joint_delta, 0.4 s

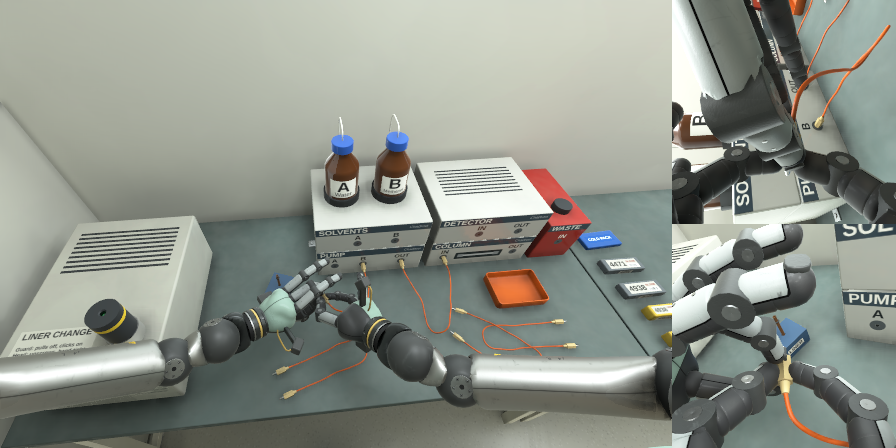R joints 29 47 -88 120 28 -32 145, 471 -19 169, 72 55 -43, 48 -84 -26, 4, tips 0 -11 144, 23 96 134, 0 10 146, -23 96 134. L joints 48 47 -104 106 20 0 50, 487 -12 168, 48 -84 -26, -13 23 -96, 5, tips 0 15 129, 23 -78 145, 0 -8 131, -23 -78 145. Torso joints 855. Base. Camera 132 -7 799, 66 -6 -75, -10 -100 0

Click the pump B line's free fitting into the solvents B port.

R501499501499499499501496t500537474i500492506m500452457r500489507 L501502500499498502502499t500501500m500499500r500500500 B500500500
